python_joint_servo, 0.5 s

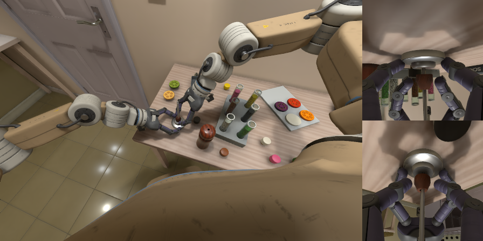R joints 99 36 -105 118 -50 5 -8, 346 -96 45, 0 48 -88, -100 0 0, 30, tips 0 -23 146, 0 24 147. L joints 66 20 -83 100 -40 -6 -27, 345 -80 17, 0 -79 -61, 100 -1 1, 50, tips 0 34 146, 0 -33 146. Torso joints 468. Base. Head -18 59. Camera 88 -21 471, 49 -16 -86, -30 -95 0
right.servo_j([1.727, 0.626, -1.825, 2.051, -0.866, 0.079, -0.135])
right.gripper.move(0.030)
right.move_thumb(0.000, -0.023, 0.146)
right.move_index(0.000, 0.024, 0.147)
left.servo_j([1.148, 0.347, -1.456, 1.740, -0.703, -0.112, -0.467])
left.gripper.move(0.050)
left.move_thumb(0.000, 0.034, 0.146)
left.move_index(0.000, -0.033, 0.146)
torso.move(0.468)
base.move(0.000, 0.000, 0.000)
head.move(-0.308, 1.031)

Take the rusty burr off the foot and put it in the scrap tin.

right.servo_j([1.707, 0.631, -1.830, 2.046, -0.851, 0.066, -0.155])
right.move_index(0.000, 0.023, 0.146)
left.servo_j([1.145, 0.346, -1.460, 1.734, -0.706, -0.113, -0.469])
left.gripper.move(0.048)
left.move_thumb(0.000, 0.032, 0.146)
left.move_index(0.000, -0.032, 0.147)
head.move(-0.308, 1.029)
